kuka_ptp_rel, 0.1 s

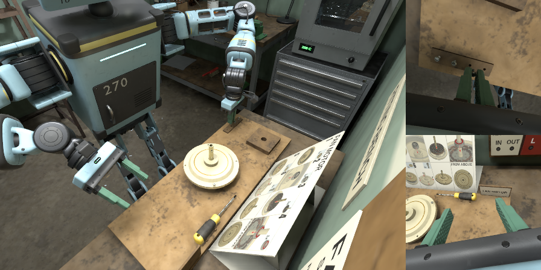R joints 125 73 -118 136 -141 43 64, 478 -243 230, 75 32 -58, 40 -92 1, 73. L joints 116 58 -122 122 -98 67 70, 379 283 66, 0 -1 -100, 11 -99 1, 8. Torso joints 486. Base. Camera 807 -335 694, -50 51 -69, 73 69 -2

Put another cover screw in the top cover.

L: PTP_REL {A1 0.97, A2 -1.85, A3 1.84, A4 0.50, A5 2.03, A6 1.49, A7 3.73}
L: GRIP(0.0)
